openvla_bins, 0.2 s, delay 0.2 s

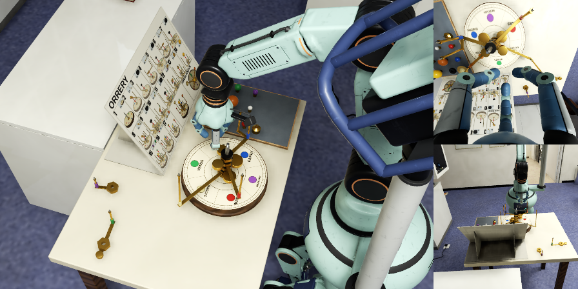R -9 -20 1250, -4 57 82, -81 46 -36, 26, tips 0 -20 146, 19 11 145, -18 10 146. Base. Camera 1265, 4 -57 -82

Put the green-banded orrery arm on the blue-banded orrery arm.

97 149 117 128 133 135 46 128 124 129 131 130 130 124 130 130 128 128 128
